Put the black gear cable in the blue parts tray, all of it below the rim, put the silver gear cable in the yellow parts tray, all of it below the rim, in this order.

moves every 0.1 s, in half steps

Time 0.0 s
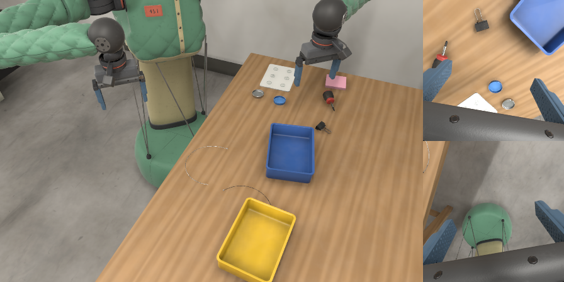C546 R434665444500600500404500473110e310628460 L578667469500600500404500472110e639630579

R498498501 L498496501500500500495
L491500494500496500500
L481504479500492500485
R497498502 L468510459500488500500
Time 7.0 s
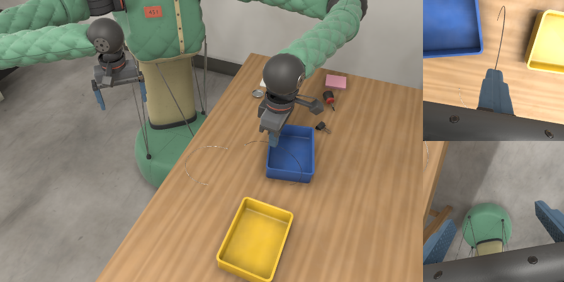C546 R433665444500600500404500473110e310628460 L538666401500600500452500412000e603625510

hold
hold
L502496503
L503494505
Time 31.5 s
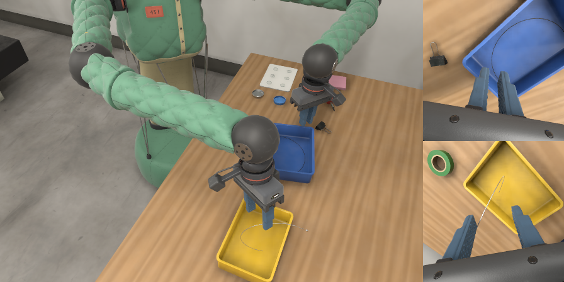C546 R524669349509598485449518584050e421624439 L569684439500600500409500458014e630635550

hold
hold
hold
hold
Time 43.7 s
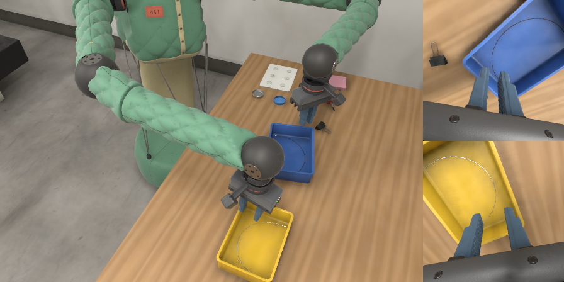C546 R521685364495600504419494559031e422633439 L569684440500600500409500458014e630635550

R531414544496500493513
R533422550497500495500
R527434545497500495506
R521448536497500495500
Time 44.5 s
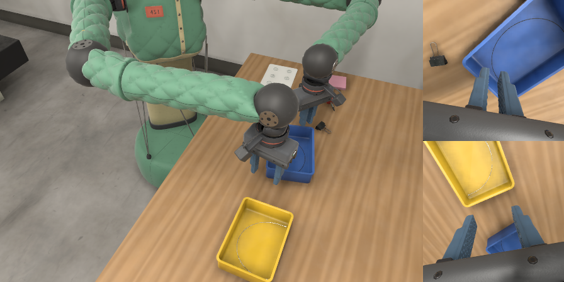C546 R530666376500600500419500559050e420623439 L569684439500600500409500458014e630635550

hold
hold
hold
hold
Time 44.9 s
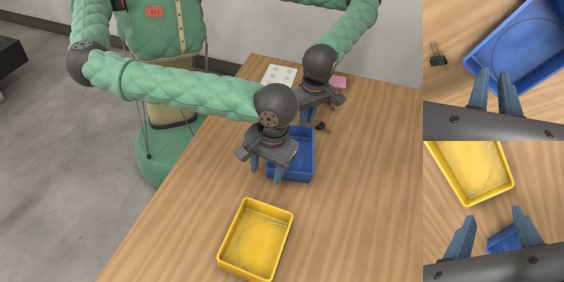C546 R530666376500600500419500559050e420623439 L569684439500600500409500458014e630635550

hold
hold
hold
hold
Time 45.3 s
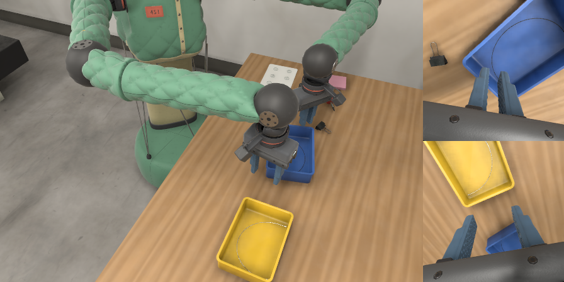C546 R530666376500600500419500559050e420623439 L569684440500600500409500458014e630635550

done
